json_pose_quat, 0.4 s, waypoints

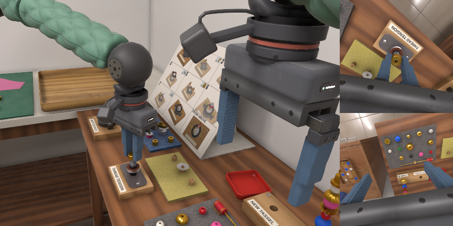R 636 -85 266, 0 0 -100, 0 100 0, 110. L 600 244 82, 1 0 -100, -39 92 0, 21. Camera 424 -275 447, 41 80 -43, 90 -44 4
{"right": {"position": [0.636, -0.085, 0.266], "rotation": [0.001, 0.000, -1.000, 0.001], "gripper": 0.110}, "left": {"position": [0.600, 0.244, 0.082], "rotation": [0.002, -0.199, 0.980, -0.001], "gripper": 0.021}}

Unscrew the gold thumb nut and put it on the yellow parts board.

{"right": {"rotation": [0.000, 0.000, -1.000, 0.000]}, "left": {"position": [0.598, 0.243, 0.082], "rotation": [-0.001, -0.609, 0.793, 0.000], "gripper": 0.012}}
